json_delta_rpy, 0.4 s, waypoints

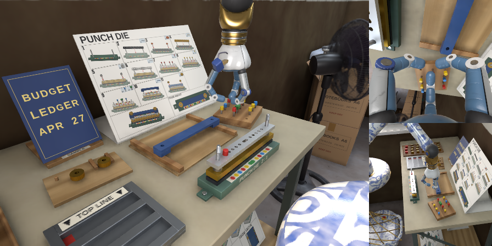R 503 -190 896, 0 0 -100, 97 -25 0, 21, tips 0 -19 132, 16 9 132, -16 9 132. Base. Camera 158 301 1126, 65 -61 -44, -69 -72 -2

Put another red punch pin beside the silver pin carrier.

{"arm": {"position": {"x": 74.9, "y": -107.3, "z": -27.5}, "index": {"index_x": 0.1, "index_y": 0.1, "index_z": -0.1}, "middle": {"middle_x": -0.1, "middle_y": 0.1, "middle_z": -0.1}}, "base": {"forward": 0.1, "left": 0.1, "turn_left": 0.0}}
